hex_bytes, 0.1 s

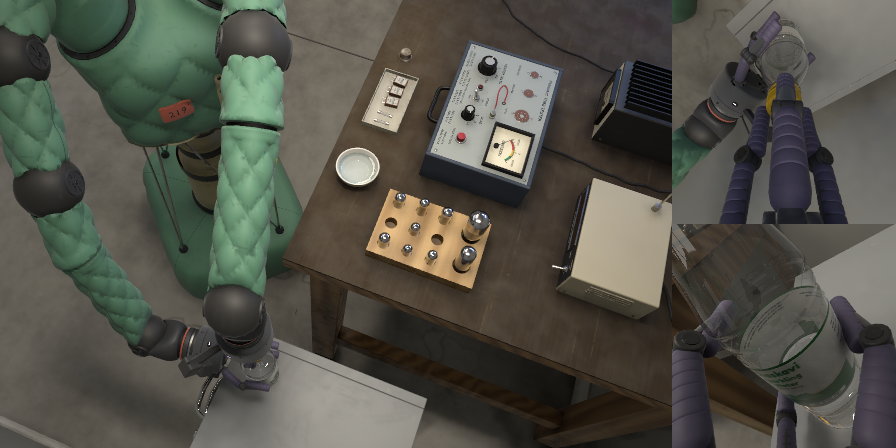R -88 1113 231, 98 6 -19, -19 0 -98, 81. L -112 977 223, 0 100 0, 86 0 -50, 30. Camera 1817, 3 90 43, 100 -3 0

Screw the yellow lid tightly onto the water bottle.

8008008008008008004C48008008008077FA970FE8
